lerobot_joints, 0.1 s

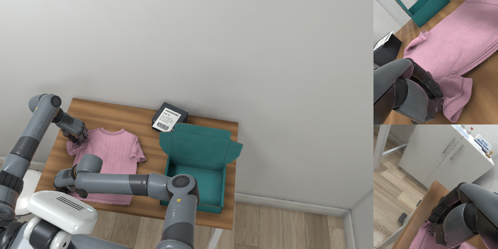R joints 73 12 -91 91 72 -37 -2, 389 242 16, 0 0 -100, -13 99 0, 0, tips 17 44 120, 24 57 123, 6 58 123, -13 56 121. L joints 35 33 -7 64 71 -91 -78, 609 311 16, 0 0 -100, -13 99 0, 0, tips 17 -45 119, 25 -59 124, 6 -56 122, -13 -57 121. Torso joints 635. Base. Camera -121 -246 1323, 58 9 -81, 25 -97 8
{"right_j1.pos": 72.9, "right_j2.pos": 12.3, "right_j3.pos": -90.9, "right_j4.pos": 90.8, "right_j5.pos": 72.5, "right_j6.pos": -36.6, "right_j7.pos": -2.2, "right_grip.pos": 0, "right_thumb_x.pos": 17.2, "right_thumb_y.pos": 44.2, "right_thumb_z.pos": 119.8, "right_index_x.pos": 24.4, "right_index_y.pos": 57.2, "right_index_z.pos": 123.2, "right_middle_x.pos": 5.6, "right_middle_y.pos": 58.3, "right_middle_z.pos": 123.0, "right_ring_x.pos": -13.4, "right_ring_y.pos": 56.4, "right_ring_z.pos": 121.3, "left_j1.pos": 34.8, "left_j2.pos": 33.4, "left_j3.pos": -6.8, "left_j4.pos": 64.2, "left_j5.pos": 71.3, "left_j6.pos": -91.3, "left_j7.pos": -77.8, "left_grip.pos": 0, "left_thumb_x.pos": 17.5, "left_thumb_y.pos": -45.3, "left_thumb_z.pos": 119.4, "left_index_x.pos": 24.6, "left_index_y.pos": -58.6, "left_index_z.pos": 123.6, "left_middle_x.pos": 5.6, "left_middle_y.pos": -56.2, "left_middle_z.pos": 121.9, "left_ring_x.pos": -13.5, "left_ring_y.pos": -57.1, "left_ring_z.pos": 121.3, "t1.pos": 635.4, "forward.pos": 0.0, "left.pos": 0.0, "turn_left.pos": 0.0}

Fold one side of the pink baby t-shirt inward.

{"right_j1.pos": 72.9, "right_j2.pos": 12.2, "right_j3.pos": -90.8, "right_j4.pos": 90.7, "right_j5.pos": 72.6, "right_j6.pos": -36.6, "right_j7.pos": -2.3, "right_grip.pos": 0, "right_thumb_x.pos": 19.2, "right_thumb_y.pos": 56.2, "right_thumb_z.pos": 115.7, "right_index_x.pos": 23.6, "right_index_y.pos": 47.4, "right_index_z.pos": 119.6, "right_middle_x.pos": 5.6, "right_middle_y.pos": 54.9, "right_middle_z.pos": 121.6, "right_ring_x.pos": -13.4, "right_ring_y.pos": 54.4, "right_ring_z.pos": 121.3, "left_j1.pos": 34.9, "left_j2.pos": 33.4, "left_j3.pos": -6.8, "left_j4.pos": 64.0, "left_j5.pos": 71.3, "left_j6.pos": -91.3, "left_j7.pos": -77.9, "left_grip.pos": 0, "left_thumb_x.pos": 18.5, "left_thumb_y.pos": -49.3, "left_thumb_z.pos": 118.2, "left_index_x.pos": 23.6, "left_index_y.pos": -51.6, "left_index_z.pos": 121.4, "left_middle_x.pos": 5.6, "left_middle_y.pos": -55.6, "left_middle_z.pos": 122.9, "left_ring_x.pos": -13.6, "left_ring_y.pos": -55.0, "left_ring_z.pos": 121.3, "t1.pos": 635.3, "forward.pos": 0.2, "left.pos": 0.0, "turn_left.pos": 0.0}
